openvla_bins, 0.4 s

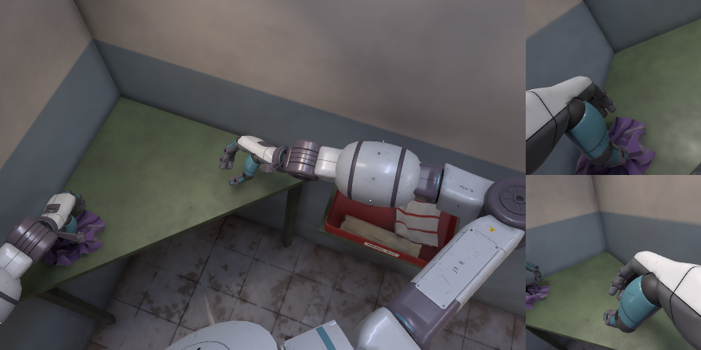R -89 -8 1226, -59 55 59, -39 -83 39, 30, tips 21 33 153, 30 83 154, 6 83 154. L -520 131 1270, 1 41 91, 16 90 -41, 74, tips 21 -11 153, 30 -106 155, 6 -105 154. Base. Camera 1286, 0 -43 -90

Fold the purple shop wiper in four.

128 128 128 128 128 128 63 128 128 128 128 128 128 128 128 128 127 135 123 127 125 122 160 128 128 128 128 128 128 128 128 128 128 128 128
